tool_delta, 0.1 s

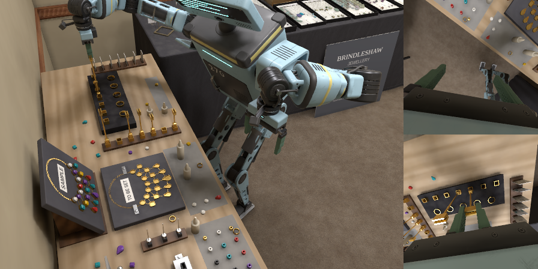R -478 796 1362, -1 100 -1, -35 0 94, 24. L 200 743 775, 0 100 0, -67 0 74, 110. Base. Camera 1033, 1 68 73, 100 -2 0

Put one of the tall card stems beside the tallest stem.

R504498499499499500476 L500500500 B500500500
